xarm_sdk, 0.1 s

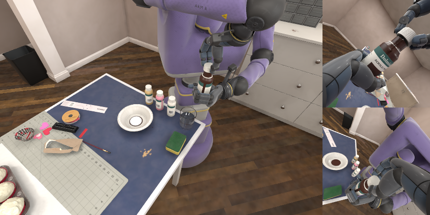R 461 -133 413, 0 -1 -100, -100 -9 0, 24, tips 17 19 105, 26 59 106, 7 59 106. L 451 -172 307, -35 -94 5, -94 35 0, 1, tips 18 -16 106, 26 -32 88, 7 -32 88. Camera 870 -346 689, -68 11 -72, 16 99 1
right.set_servo_cartesian([461.0, -132.9, 413.1, 179.8, -0.3, -84.9])
right.set_gripper_position(252)
right.move_thumb(17.0, 19.3, 105.5)
right.move_index(26.3, 59.4, 106.4)
right.move_middle(7.2, 59.4, 106.4)
left.set_servo_cartesian([450.6, -171.8, 306.7, 0.1, -87.1, 69.5])
left.set_gripper_position(8)
left.move_thumb(17.8, -16.1, 105.7)
left.move_index(26.3, -32.5, 88.4)
left.move_middle(7.2, -32.5, 88.4)

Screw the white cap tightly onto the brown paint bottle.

right.set_servo_cartesian([461.0, -132.8, 413.2, 179.8, -0.3, -84.9])
right.set_gripper_position(100)
right.move_thumb(18.1, 35.7, 101.2)
right.move_index(26.3, 47.0, 102.4)
right.move_middle(7.2, 53.0, 104.5)
left.set_servo_cartesian([450.8, -171.4, 306.6, 0.6, -87.1, 69.0])
left.set_gripper_position(0)
left.move_thumb(19.1, -27.7, 105.1)
left.move_index(26.3, -24.0, 77.9)
left.move_middle(7.2, -23.9, 77.9)
